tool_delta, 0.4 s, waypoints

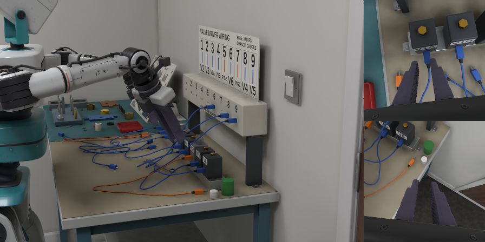R -21 406 1443, 39 86 32, 64 0 -77, 23. L -127 540 2172, 40 91 11, 26 0 -97, 23. Base. Camera 626, 0 24 97, 100 2 0

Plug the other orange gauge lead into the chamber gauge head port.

R500500500500500500500 L467460481492522512500 B500500500
